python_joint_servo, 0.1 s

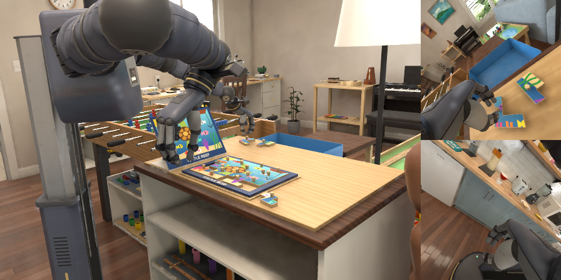R joints 104 62 -112 137 -70 108 39, 266 -294 255, 0 0 -100, -81 -59 0, 19, tips 15 30 124, 24 64 125, 6 64 126, -10 41 66, -22 39 59. L joints 50 76 -81 67 58 -30 56, 494 668 62, 1 0 -100, -76 -65 0, 18, tips 15 -30 124, 24 -63 125, 6 -63 126, -10 -40 66, -22 -39 59. Torso joints 817. Base. Camera 328 -1005 473, 0 97 -25, 100 -1 -5
right.servo_j([1.811, 1.083, -1.952, 2.393, -1.222, 1.885, 0.685])
right.gripper.move(0.019)
right.move_thumb(0.015, 0.030, 0.124)
right.move_index(0.024, 0.064, 0.125)
right.move_middle(0.006, 0.064, 0.126)
right.move_ring(-0.010, 0.041, 0.066)
right.move_little(-0.022, 0.039, 0.059)
left.servo_j([0.871, 1.330, -1.416, 1.167, 1.013, -0.525, 0.983])
left.gripper.move(0.018)
left.move_thumb(0.015, -0.030, 0.124)
left.move_index(0.024, -0.063, 0.125)
left.move_middle(0.006, -0.063, 0.126)
left.move_ring(-0.010, -0.040, 0.066)
left.move_little(-0.022, -0.039, 0.059)
torso.move(0.817)
base.move(0.000, 0.000, 0.000)

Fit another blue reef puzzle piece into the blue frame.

right.servo_j([1.812, 1.084, -1.952, 2.395, -1.222, 1.885, 0.686])
right.move_thumb(0.014, 0.030, 0.124)
right.move_little(-0.021, 0.039, 0.059)
left.servo_j([0.864, 1.321, -1.417, 1.149, 1.010, -0.515, 0.983])
left.gripper.move(0.019)
left.move_little(-0.021, -0.039, 0.059)
